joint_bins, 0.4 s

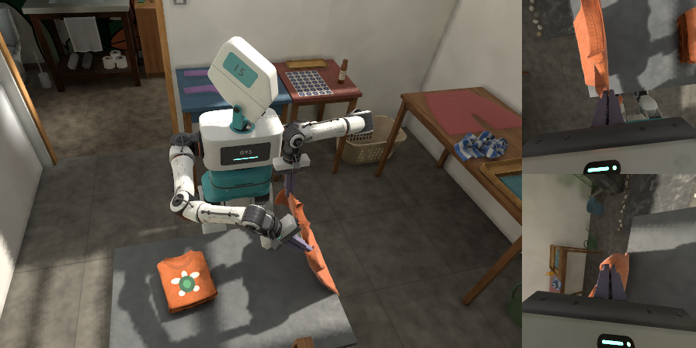R joints 85 6 -57 62 91 -74 -126, 588 121 1079, 13 72 -68, 0 -69 -73, 3. L joints 133 39 -97 121 124 -92 80, 322 136 1080, 8 3 -100, 0 -100 -3, 2. Torso joints 323. Base. Camera 1205 -251 2069, -70 21 -68, 24 97 6

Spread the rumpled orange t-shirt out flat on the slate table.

120 146 127 134 130 110 114 10 109 87 123 113 122 147 146 1 128 128 128 128
